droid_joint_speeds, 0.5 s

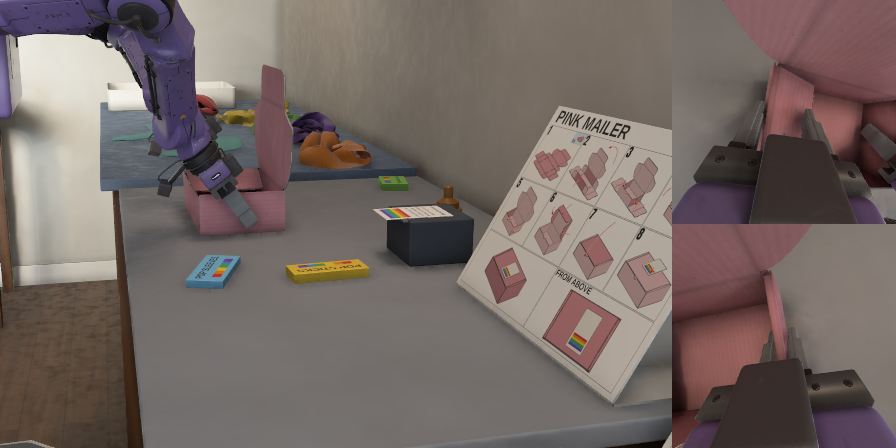R joints 102 31 44 113 -125 -63 128, 514 -137 29, 57 -2 -82, -3 -100 0, 14. L joints 89 38 64 115 -125 -67 120, 518 81 70, 59 -15 -79, -2 -99 17, 54. Torso joints 753. Base. Camera 228 -1653 401, 28 93 -24, 96 -29 1

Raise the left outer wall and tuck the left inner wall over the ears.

[0.00, 0.00, 0.00, 0.00, 0.00, 0.00, 0.00, 0.87, -0.06, -0.26, -0.07, -0.19, 0.15, -0.37, 0.01, 0.53, 0.001, 0.000, 0.000, 0.000]
